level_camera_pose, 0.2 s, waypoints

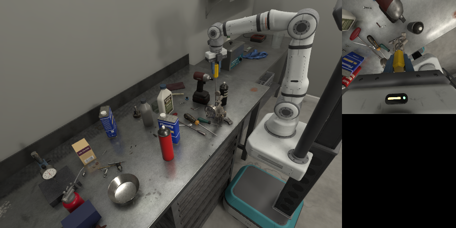R 213 541 1012, 5 100 -2, 95 -4 31, 25. Base. Camera 853, -6 64 77, 100 10 0
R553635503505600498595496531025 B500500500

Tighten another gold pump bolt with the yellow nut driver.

R552635503507600498595495531015
